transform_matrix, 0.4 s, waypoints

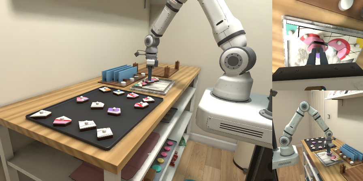R 504 -140 935, 0 0 -100, 35 -94 0, 11. Base. Camera 107 847 1200, 42 -85 -31, -89 -45 4
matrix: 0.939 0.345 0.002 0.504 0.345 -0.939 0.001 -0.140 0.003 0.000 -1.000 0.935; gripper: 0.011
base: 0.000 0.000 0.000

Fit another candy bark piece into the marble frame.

matrix: 0.934 0.358 0.003 0.508 0.358 -0.934 0.001 -0.140 0.003 0.001 -1.000 0.923; gripper: 0.000
